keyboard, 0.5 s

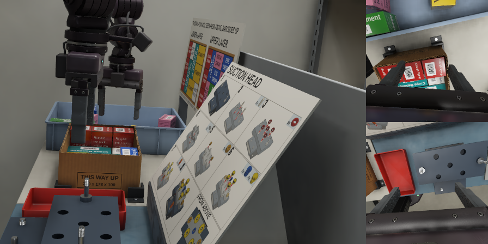R -146 189 760, 0 100 0, 8 0 -100, 110. L -149 272 1273, 1 100 1, 99 -1 -13, 85. Base. Camera 409, 2 22 98, 100 -9 0

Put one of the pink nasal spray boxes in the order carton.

L> a30 r3 w40 e21 z3
